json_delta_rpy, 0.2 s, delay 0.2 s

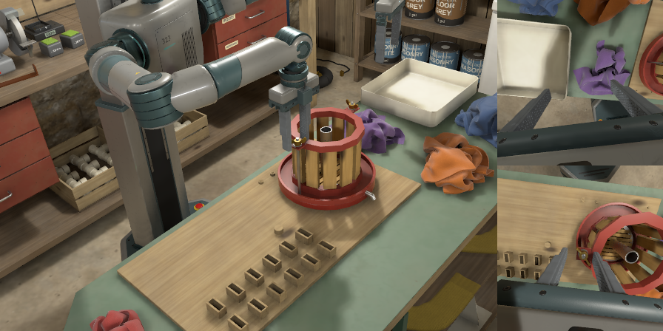R 605 -171 214, -1 0 -100, 28 96 0, 54. L 667 340 257, 0 0 -100, 0 -100 0, 128. Base. Camera 1143 -1193 967, -46 68 -58, 86 51 -9

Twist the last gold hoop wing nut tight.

{"right": {"position": {"x": -0.3, "y": 0.2, "z": 0.4}, "rotation": {"roll": 0.0, "pitch": -0.2, "yaw": 2.5}}, "left": {"position": {"x": -0.4, "y": 0.1, "z": 0.2}}}
